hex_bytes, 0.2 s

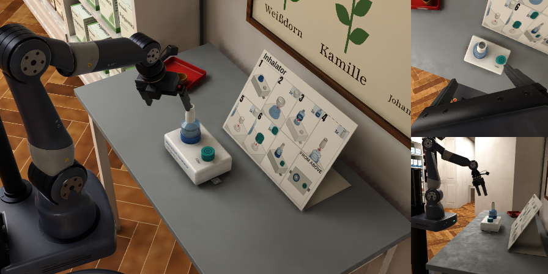R -103 965 1174, 22 95 22, 92 -14 -36, 110. Camera 1217, 0 68 73, 100 0 0

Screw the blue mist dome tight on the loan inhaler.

done
